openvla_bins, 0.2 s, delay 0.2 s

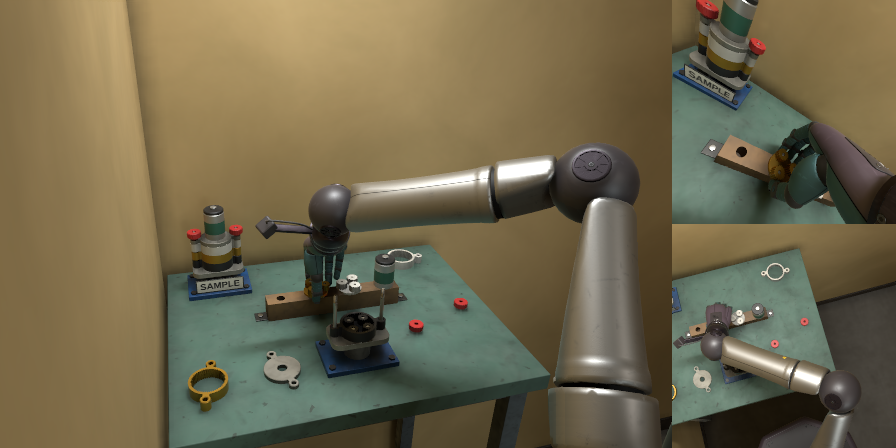R -38 118 997, -3 90 43, -13 -43 89, 38, tips 16 20 124, 22 73 125, 4 73 125, -12 68 122, -28 69 110. Base. Camera 585, 2 -90 -43

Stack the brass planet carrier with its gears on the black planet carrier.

142 119 95 128 128 128 62 128 130 128 128 127 128 128 127 128 128 128 128 128 128 128 128 128 128
